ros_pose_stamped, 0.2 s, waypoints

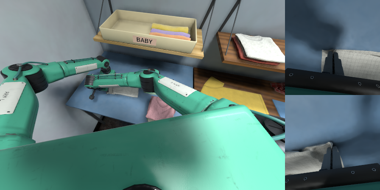R 594 201 20, 27 -15 -95, 37 93 -4, 2. L 688 160 23, 0 -2 -100, -34 -94 2, 2. Base. Camera 122 -10 687, 49 -9 -87, -18 -98 0
right_pose: {position: {x: 0.5942, y: 0.2011, z: 0.0201}, orientation: {x: 0.182, y: 0.971, z: -0.048, w: 0.150}}
right_gripper: {position: 0.0020}
left_pose: {position: {x: 0.6881, y: 0.1600, z: 0.0228}, orientation: {x: 0.985, y: -0.172, z: 0.002, w: 0.009}}
left_gripper: {position: 0.0021}
base: {forward: 0.0000, left: 0.0000, turn_left: 0.000}

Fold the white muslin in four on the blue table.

right_pose: {position: {x: 0.5928, y: 0.2020, z: 0.0200}, orientation: {x: 0.182, y: 0.971, z: -0.045, w: 0.150}}
right_gripper: {position: 0.0030}
left_pose: {position: {x: 0.6897, y: 0.1608, z: 0.0236}, orientation: {x: 0.985, y: -0.171, z: 0.004, w: 0.012}}
left_gripper: {position: 0.0201}
base: {forward: 0.0001, left: 0.0000, turn_left: 0.001}
